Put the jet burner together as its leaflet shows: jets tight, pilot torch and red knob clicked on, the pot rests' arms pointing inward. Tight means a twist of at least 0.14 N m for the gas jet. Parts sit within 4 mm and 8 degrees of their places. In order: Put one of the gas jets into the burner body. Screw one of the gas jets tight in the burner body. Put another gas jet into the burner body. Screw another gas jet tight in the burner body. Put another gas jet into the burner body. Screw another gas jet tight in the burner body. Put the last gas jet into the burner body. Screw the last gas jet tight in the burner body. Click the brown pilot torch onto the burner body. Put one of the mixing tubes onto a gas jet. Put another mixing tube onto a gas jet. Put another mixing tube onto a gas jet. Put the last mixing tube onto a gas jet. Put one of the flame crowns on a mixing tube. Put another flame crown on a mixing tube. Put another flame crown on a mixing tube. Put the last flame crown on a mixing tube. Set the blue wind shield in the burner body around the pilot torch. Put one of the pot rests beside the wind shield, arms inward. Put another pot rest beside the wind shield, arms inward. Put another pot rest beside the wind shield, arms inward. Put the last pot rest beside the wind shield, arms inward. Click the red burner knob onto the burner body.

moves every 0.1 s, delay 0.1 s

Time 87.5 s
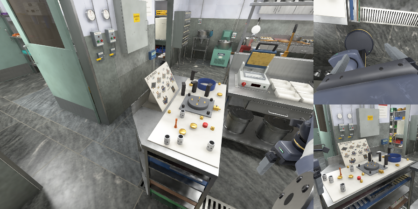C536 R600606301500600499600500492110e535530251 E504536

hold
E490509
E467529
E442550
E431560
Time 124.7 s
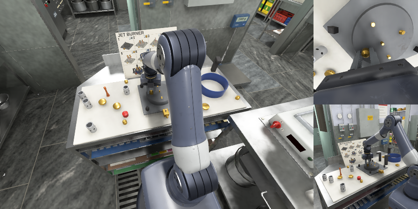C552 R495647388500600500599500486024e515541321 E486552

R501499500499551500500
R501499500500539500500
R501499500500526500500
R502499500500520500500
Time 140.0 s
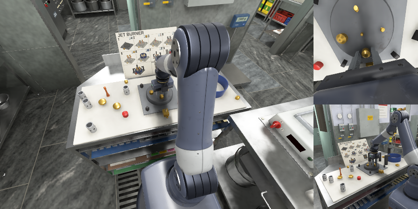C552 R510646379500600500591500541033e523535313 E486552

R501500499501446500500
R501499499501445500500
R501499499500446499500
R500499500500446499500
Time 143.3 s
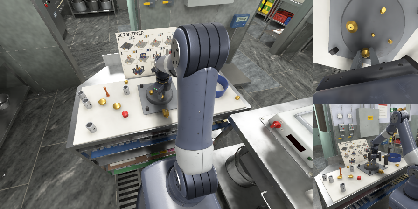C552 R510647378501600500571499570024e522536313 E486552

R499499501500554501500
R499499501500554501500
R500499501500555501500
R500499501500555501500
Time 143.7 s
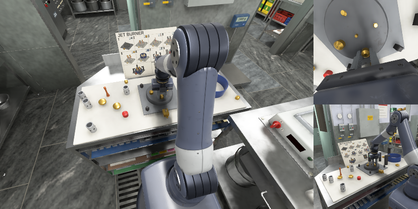C552 R510647378501600499600499496024e522536314 E486552

R500499501500555501500
R500499501500555501500
R500499501501555501500
R500499501501554500500
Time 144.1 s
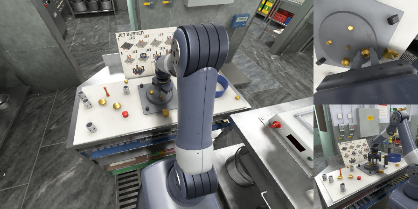C552 R510647378500600499564499423024e522536314 E486552

R500499500500554500500
R500499500500555501500
R500499500500555500500
R500499500500555500500
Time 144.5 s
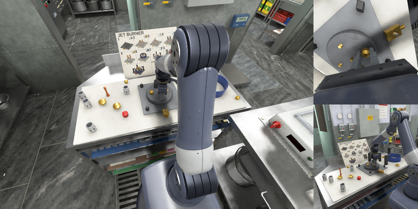C552 R510647378500600500487500401024e522536314 E486552

R500499500500555500500
R500499500500555500500
R500499500500551501510
R500499500500532501509
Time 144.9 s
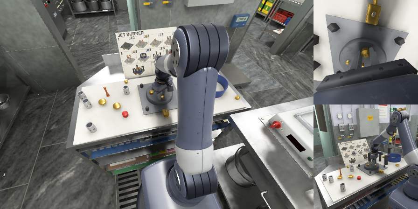C552 R510647379500600500418500442024e522536314 E486552

R501499499500511500500
R501500499
R500500499500496500500
R500500500500477500500
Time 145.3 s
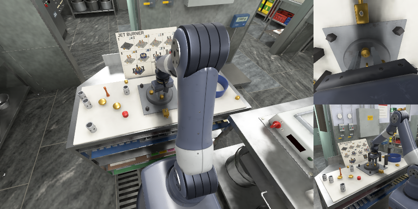C552 R510647379500600500409500458033e523536313 E486552

R501499500500456500500
R501499499500447500500
R501500499501445500500
R500500499501446500500
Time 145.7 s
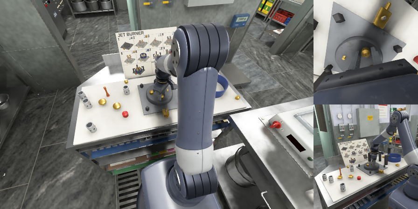C552 R510647379500600500453500412033e523536314 E486552

R500499499500445500500
R501499499500446500500
R501500500500446500500
R501500500501446500500
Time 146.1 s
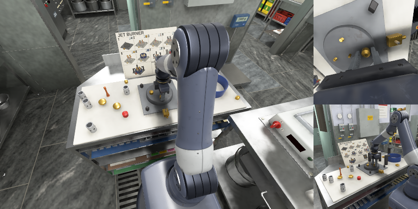C552 R510647379500600500533500406033e523536314 E486552

R500499499501446500500
R500499499500446500500
R501499500500445500500
R501500500500445500500
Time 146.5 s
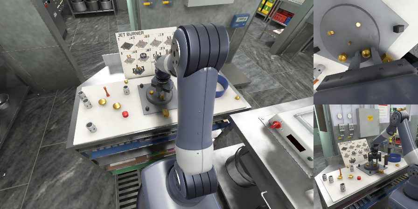C552 R510647379500600500592500460033e522536314 E486552

R501500499501446500500
R500500499501445500500
R500499499500445500500
R500499500500446499500
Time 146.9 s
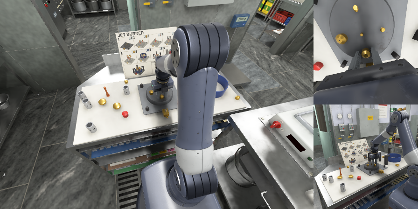C552 R510647379500600500591500541033e523536314 E486552

R501499500501445500500
R501499499501445500500
R501500499501446500500
R500500499500446500500
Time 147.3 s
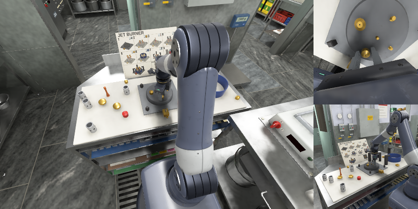C552 R510647379500600500532500595033e523536313 E486552

R500499500500445500500
R500499500501445500500
R501500499501446500500
R501500499501445499500
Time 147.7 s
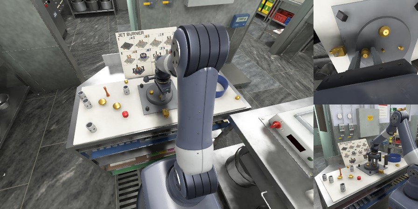C552 R510647379500600500452500588033e523536314 E486552

R501499500501445500500
R500499500500445500500
R500499499500449500500
R500500499500469500500
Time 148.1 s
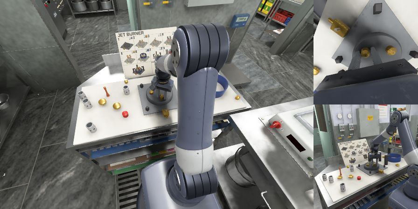C552 R510647379500600500403500524033e523536314 E486552

R501500499501489500500
hold
R501499500500500500467
hold
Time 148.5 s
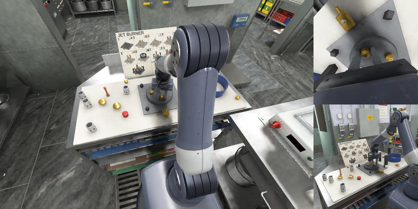C552 R510647379500600500400500505033e523535313 E486552

hold
hold
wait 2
R500499499500523500500
R500500499500547500500
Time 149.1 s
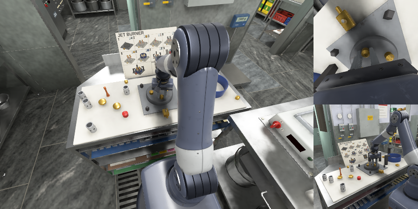C552 R510647379500600500400500505024e522536314 E486552

R500500499500555500500
R500500499500554501500
R499500499500554501500
R499500500499555501500
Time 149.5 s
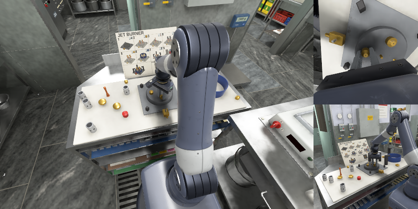C552 R510647379500600501431500572024e522535313 E486552

R499500500499555501500
R499500500500555500500
R499500500500554500500
R499500500500555501500
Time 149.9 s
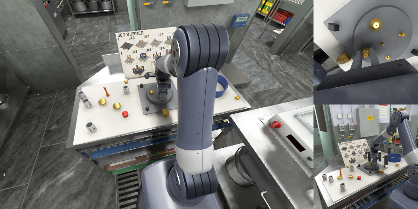C552 R510647379501600500507500600024e522536314 E486552

R499500500500555501500
R499500500500554501500
R499500501500555501500
R499500501500555501500
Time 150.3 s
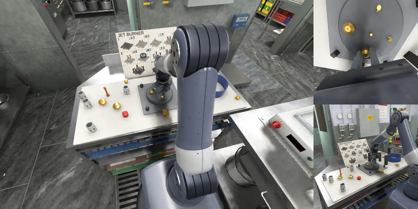C552 R510647378501600500578499563024e522536314 E486552

R499500501500554501500
R499500501500554501500
R500500501500555501500
R500500501500555501500
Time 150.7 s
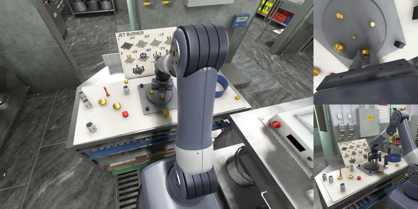C552 R510647378501600500599499485024e522536314 E486552

R500500501500555501500
R500500501500555501500
R500500501500554501500
R500500501501555500500
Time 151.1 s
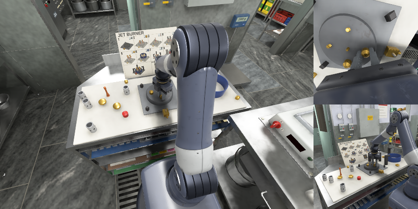C552 R510647378500600499556499417024e522536314 E486552

R500500500500555500500
R501500500500555500500
R501500500500555500500
R501500500500554500500
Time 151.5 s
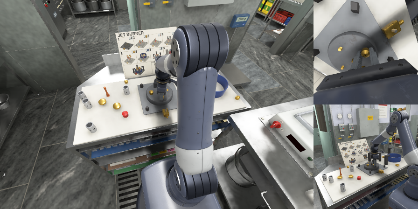C552 R510647379500600500476500403024e522536314 E486552

R501500500500555500500
R500500500500551500510
R500499500500532500509
R500499499500512500500
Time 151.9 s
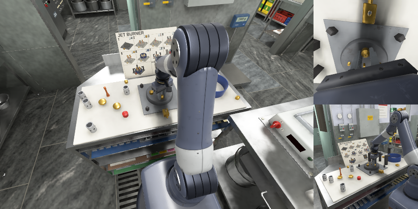C552 R510647379500600500414500449025e522536314 E486552

hold
R501500499500496500500
R501500500500477500500
R500500500500457500500
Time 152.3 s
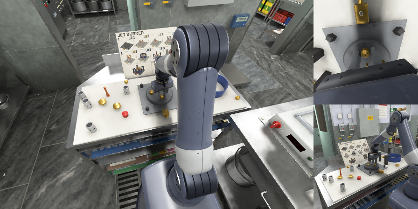C552 R510647379500600500410500457033e522536314 E486552

R500499499500448500500
R501499499500446500500
R501499499501446501500
R500500500501447501500
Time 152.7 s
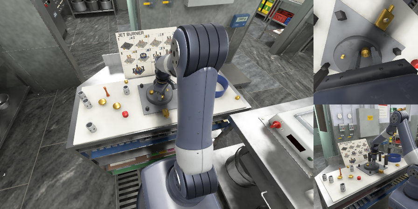C552 R510647379500600500461500408033e522536314 E486552

R501500500500446500500
R501500500500446499500
R501499499501446500500
R500499499500446500500
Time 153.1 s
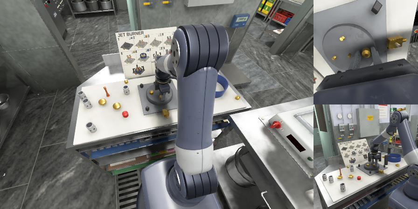C552 R510647379500600500540500408033e522536314 E486552

R500499499500446500500
R500500500500446500500
R501500499501447500500
R501500499501447500500
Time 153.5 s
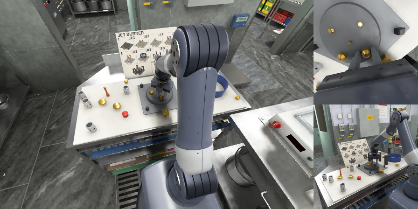C552 R510647379500600499594500466033e522536314 E486552

R501499499500447500500
R500499500500447500500
R500499500501446500500
R501500500501446500500
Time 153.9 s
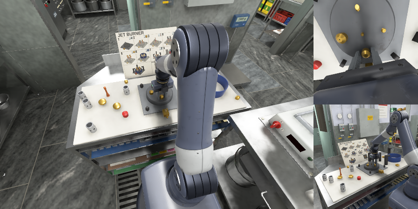C552 R510647379500600500590500544033e522536314 E486552

R501500499500447499500
R500499499500447499500
R500499500501446500500
R501499500501447500500
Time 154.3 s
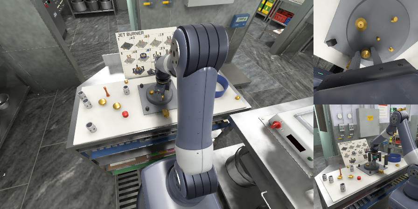C552 R510647379501600500529500596033e522536314 E486552

R501500499500447500500
R500500499500446500500
R500499500500447500500
R501499499501451500500
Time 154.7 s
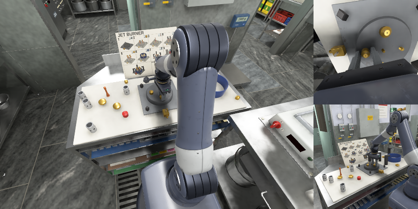C552 R510647379500600500450500587033e522536314 E486552

R501500499501468500500
hold
hold
R500499500500500500467
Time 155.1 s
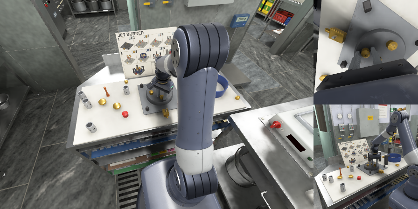C552 R510647379500600501416500554033e522536314 E486552

hold
hold
hold
hold
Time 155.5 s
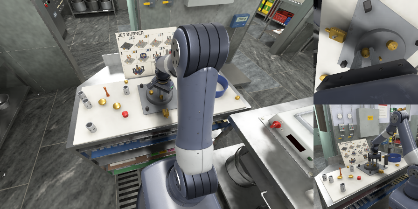C552 R510647379500600500416500554024e522536314 E486552

hold
R500500500500521501500
R500500500500542501500
R500500500500550500500
R500500500500551500500
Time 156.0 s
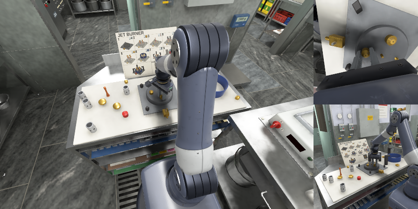C552 R510647379500600500436500577024e522536314 E486552

R499500500500550501500
R499500500500550501500
R499500500500550501500
R499500500500549501500
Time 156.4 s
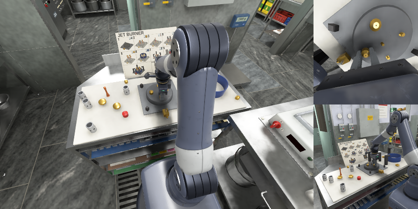C552 R510647379501600500507500600024e522536314 E486552

R499500500500550501500
R499500500500550501500
R499500500500551501500
R500500500499550501500
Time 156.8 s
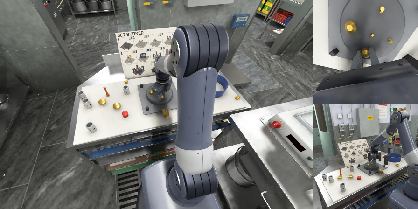C552 R510647378501600500573499568024e522536314 E486552

R500500500499550501500
R500500500500550501500
R500500500500550501500
R500500500500550501500
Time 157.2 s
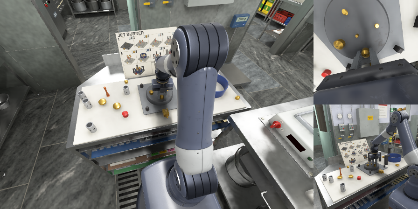C552 R510647378501600500600499500024e522536314 E486552

R500500500500549501500
R500500500500548501500
R500500500500537500500
R500500500500525500500
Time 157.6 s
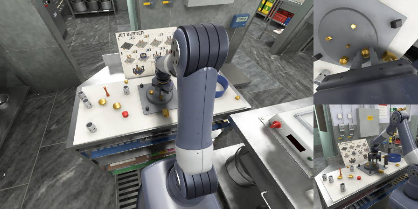C552 R510647378500600499574500432024e522536314 E486552

R500500500500518501500
R500500500500517500500
R500500500500517500500
R500500500500517500500
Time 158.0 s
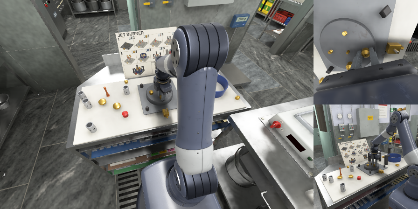C552 R510647378500600499547499412024e522536314 E486552

R500500500500517500500
R500500500500518500500
R500500500500518500500
R500500500500517500500
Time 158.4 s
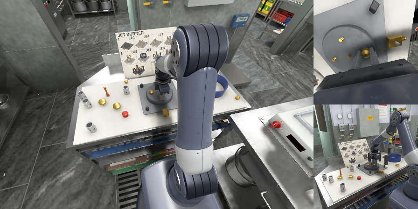C552 R510647379500600499522499403024e522536314 E486552

R500499500500517500500
R500499500500517500500
R500499500500518500500
R500499500500518501500
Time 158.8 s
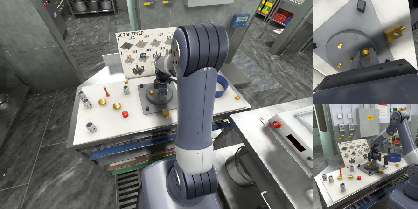C552 R510647379500600500497500400024e522536314 E486552

R500499500500518501500
R501499500500517500500
R501499500500513500500
R501499500500509500500
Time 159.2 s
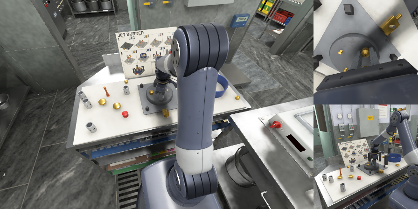C552 R510647379500600500470499404024e523536314 E486552

R501500500500507500500
R501499499500500500500
hold
hold
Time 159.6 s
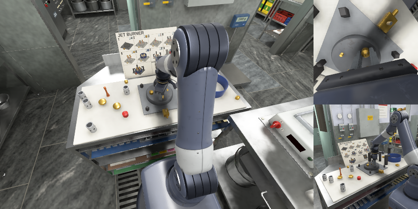C552 R510647379499600500463499407024e523536314 E486552

hold
hold
R500499500500499500510
R500499500500499500509
hold
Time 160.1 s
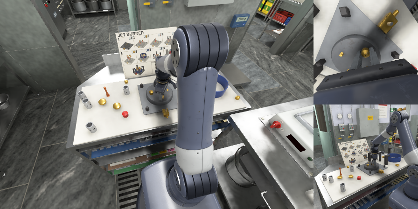C552 R510647379500600500463499407029e523536314 E486552

R501500499
hold
R501495499
R500487499
R503475500
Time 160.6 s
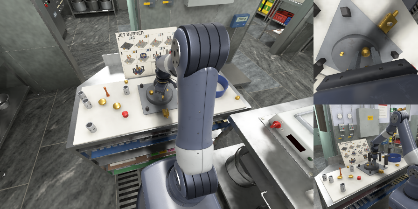C552 R510646379500600499464499407033e523536313 E486552

R508462500500500500509
R519457500500497500500
R531461501500493500500
R541469503500488500500
